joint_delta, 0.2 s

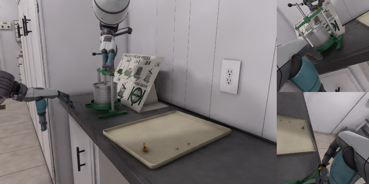R joints 114 13 -112 87 -76 105 14, 638 -10 205, 0 0 -100, -52 -85 0, 1, tips 22 42 133, 27 72 136, 9 54 82. L joints 16 18 -62 125 -55 -98 75, 405 0 36, 34 16 -93, -84 -39 -38, 119, tips 21 14 152, 30 -130 154, 6 -130 154. Torso joints 499. Camera 315 -884 338, 46 86 -23, 88 -47 0

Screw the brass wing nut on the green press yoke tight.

R495502507475545495560499t505510496i501491495m500501497 L501500500501499500499500t500500500i500500500m500500500
